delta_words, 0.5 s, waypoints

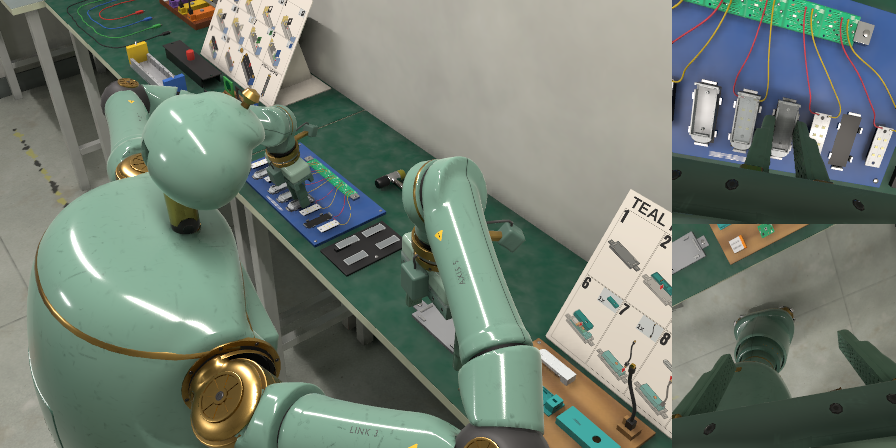R 97 713 669, 0 100 0, 40 0 -91, 110. L -121 1016 1351, 19 98 11, 57 -1 -82, 21. Base. Camera 1041, -3 63 78, 100 4 0

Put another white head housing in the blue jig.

R right 0 L down 3 open 10 B500500500
